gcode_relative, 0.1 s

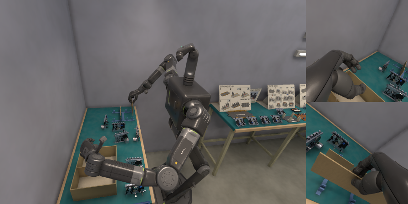R 281 -450 956, 16 -1 -99, 99 -3 16, 0, tips 15 40 123, 24 51 125, 6 52 125, -10 43 56, -22 42 51. L 533 133 1046, -31 -76 -58, -86 48 -18, 35, tips 15 -22 125, 24 -72 125, 6 -72 125, -10 -41 66, -21 -40 59. Base. Camera 402 788 1686, -22 -84 -50, -98 21 8

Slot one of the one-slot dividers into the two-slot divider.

T1 G91 G1 X-0.3 Y0.2 Z0.2 A0.0 B0.0 C0.0 S0.4
T2 G91 G1 X-3.7 Y-2.2 Z3.4 A-1.8 B3.0 C2.7 S35.5
